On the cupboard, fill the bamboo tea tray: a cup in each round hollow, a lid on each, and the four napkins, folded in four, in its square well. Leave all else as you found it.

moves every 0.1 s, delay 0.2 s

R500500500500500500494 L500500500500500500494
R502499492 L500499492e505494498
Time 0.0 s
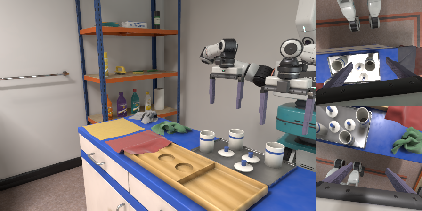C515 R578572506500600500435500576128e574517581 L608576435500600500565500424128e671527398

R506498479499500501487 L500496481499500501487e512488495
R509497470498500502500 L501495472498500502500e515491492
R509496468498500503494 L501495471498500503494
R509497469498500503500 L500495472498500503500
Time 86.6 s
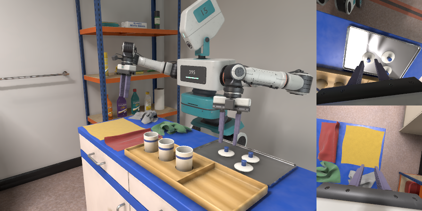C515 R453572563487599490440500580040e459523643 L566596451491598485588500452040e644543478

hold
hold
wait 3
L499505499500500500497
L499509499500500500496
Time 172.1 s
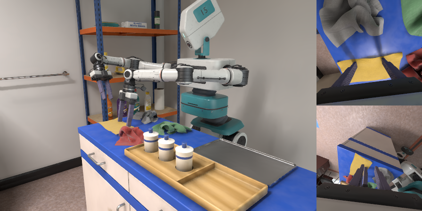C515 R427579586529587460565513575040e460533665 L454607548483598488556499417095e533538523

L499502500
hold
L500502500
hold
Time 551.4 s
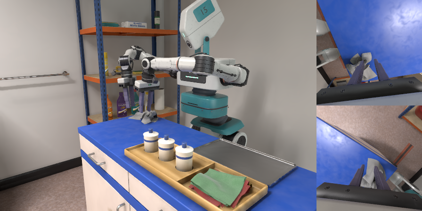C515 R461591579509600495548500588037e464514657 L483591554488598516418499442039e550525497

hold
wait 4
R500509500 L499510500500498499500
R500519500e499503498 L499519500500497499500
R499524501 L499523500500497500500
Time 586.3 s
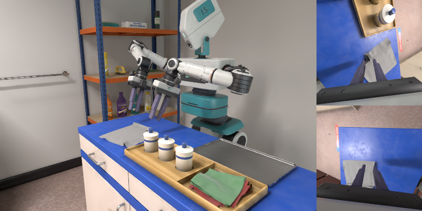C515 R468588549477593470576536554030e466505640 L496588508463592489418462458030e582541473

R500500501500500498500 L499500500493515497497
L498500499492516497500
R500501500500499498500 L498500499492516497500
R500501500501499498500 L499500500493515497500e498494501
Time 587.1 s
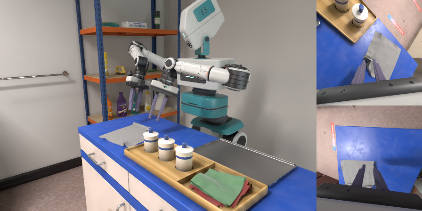C515 R468589549482594472577531555030e466507640 L495588508466593486406467509027e579537474

R500501500500500498500 L499500500492515497500
L499500500492516498500
R500501500501499498500 L499500500493516498500
L499500500493515497500
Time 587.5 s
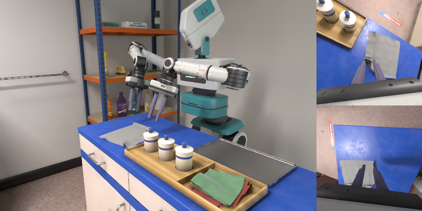C515 R468589549485595472578529556030e465508640 L495588507466593483410474535027e578536475

R500501501501500498500 L499500500493515497497
L499500500493516497500
R500501500500500498500 L499500500493516497500
L499500500493515497500
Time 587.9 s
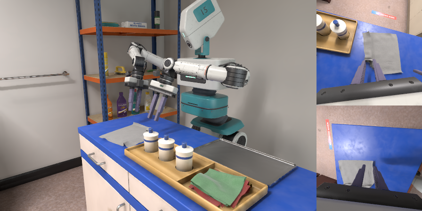C515 R468589550488596473578526556030e465509640 L494588507466592481420482558027e577535475

R499501500500500498500 L499499501493515497500
R500501500501499498500 L499499501493516497500
R500501500502498498500 L500500500493516498500
R500501499502497498500 L500501500494515498500
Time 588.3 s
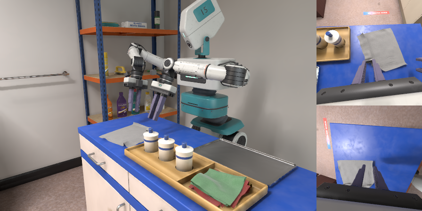C515 R468589549491596473579524557030e464510641 L494588508465591479436493577024e576534476

R500501499501497498500 L499501501494515497500e503495499
R500502500502497497500 L499501501494516497500
R500502500502497497500 L500501501493516498500
R501502499502497498500 L500502500494515498500
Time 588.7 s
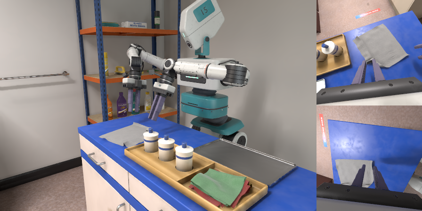C515 R468590549495597475577520561030e464511640 L494588508464591479456503590024e577533476

R500502499501498498500 L499502501494515497497
R500502499501498498500 L499502501494515497500
R500502499502497498500 L499502501493516497500
R501503499502497497500 L500502500493516498500
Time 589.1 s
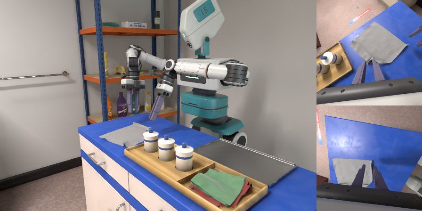C515 R468591549499597478575515564030e463513638 L493589508462590479479514597023e578533475

R501503499501498497500 L499503500494516498500
R500503499501498498500 L499503501494515497500
R500503499502497498500 L499503501494515497500
R500504499502497498500 L499503501494516498500
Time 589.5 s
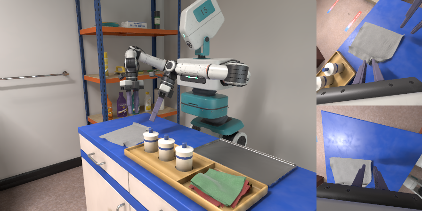C515 R468592549504598480573511567030e462514637 L493590508460589479504524597021e578533475

R501504498502497498500 L500504501494516498500
R501504498502498497500 L499504501493515497500
R501504499501498497500 L499504501493515497497
R500504499501497498500 L499504501494516498500
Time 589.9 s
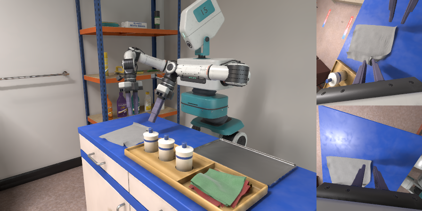C515 R468594548508598483570506571030e462516634 L493592509459589480527533590021e579533475

R500504499502497498500 L499504501494516498500e502497500
R501505499502497498500 L499505501494515497500
R501505499501498498500 L498505501494514497500
R501505499 L498507500496509499500
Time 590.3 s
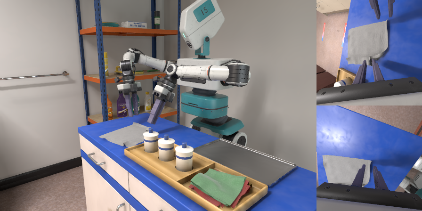C515 R468596547513598486568502574030e461518632 L492594509458589481549540578021e579532475

R501507499 L497509499
R501509498 L495511498
R502510498 L493514497
R502510498 L492516496
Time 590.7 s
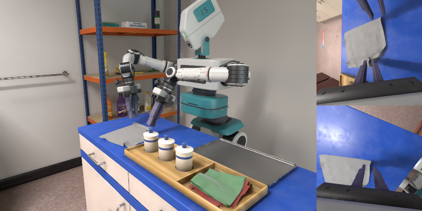C515 R469598547514598487567500574030e461520630 L491597509457588482558542570018e579533475

R502510498 L492515497
R501506499 L496509498
R500502500
L500500500500500500500
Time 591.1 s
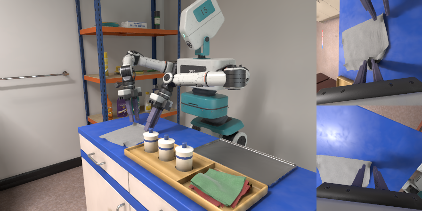C515 R470602546514598487567500574030e461522629 L488603508457589482558542570018e577537475

hold
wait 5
L498499501
L496499502
L497499502
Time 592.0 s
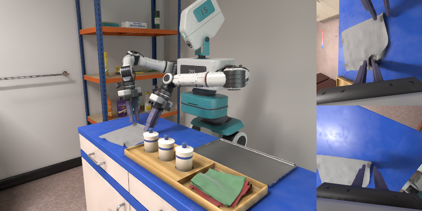C515 R470603546514598487567500574030e461522629 L488604508457589482558542570018e577537475

L499499501500500499500
hold
hold
L500500500500500500482
